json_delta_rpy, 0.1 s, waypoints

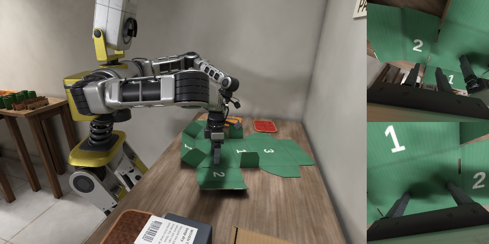R 425 -42 15, 0 0 -100, 5 -100 0, 96. L 409 113 77, -41 -3 -91, 6 -100 0, 40. Base. Camera 351 -780 465, -7 92 -38, 100 6 -3

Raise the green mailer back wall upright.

{"right": {"position": {"x": -1.7, "y": -1.5, "z": -7.4}, "rotation": {"roll": 0.1, "pitch": 0.3, "yaw": 0.6}}, "left": {"position": {"x": 87.6, "y": 6.7, "z": -10.8}, "rotation": {"roll": 0.6, "pitch": -8.5, "yaw": 0.0}}, "base": {"forward": -0.2, "left": 0.1, "turn_left": 0.0}}
